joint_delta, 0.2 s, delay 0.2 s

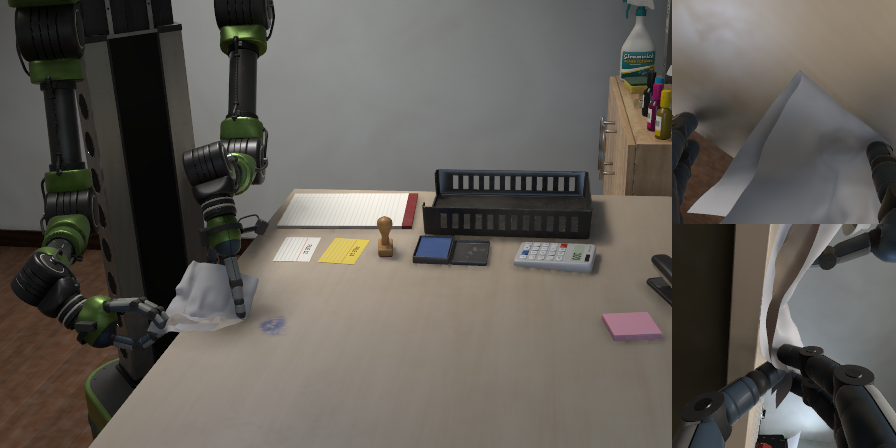R joints 26 8 89 -134 71 97, 642 -266 24, 70 71 1, -18 17 97, 0, tips 0 -7 146, 12 3 147, -12 3 147. L joints -35 30 83 -15 -79 -156, 587 -110 18, -5 1 -100, 98 -18 -5, 126, tips 0 75 145, 12 -74 146, -12 -74 147. Torso joints 462. Camera 1964 -700 714, -80 48 -36, 53 84 -6

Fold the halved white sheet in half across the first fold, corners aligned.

R507526448516552548500t500517491i500485493m500487493 L502504489505495498500t500498501i500501500m500501500
